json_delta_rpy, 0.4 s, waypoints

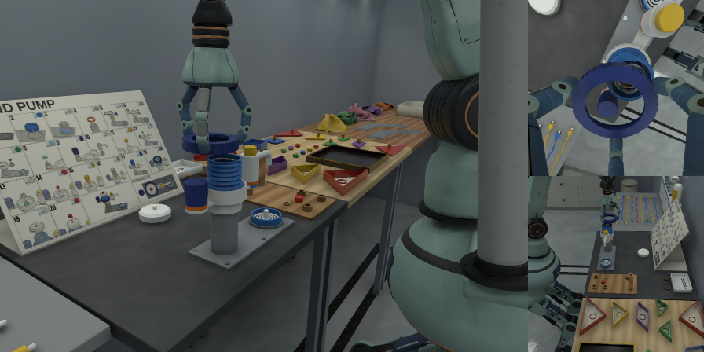R 337 209 232, 0 0 -100, -100 4 0, 89, tips 0 -54 146, 45 25 146, -44 26 146. Base. Camera -79 701 376, 50 -81 -31, -84 -54 4

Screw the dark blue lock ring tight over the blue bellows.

{"arm": {"position": {"x": -9.0, "y": -24.0, "z": -13.4}, "rotation": {"roll": -0.4, "pitch": 0.3, "yaw": 2.0}, "grip": 0.52, "thumb": {"thumb_x": 0.0, "thumb_y": 22.4, "thumb_z": -2.8}, "index": {"index_x": -28.6, "index_y": -16.0, "index_z": -6.6}, "middle": {"middle_x": 28.6, "middle_y": -16.5, "middle_z": -6.7}}}
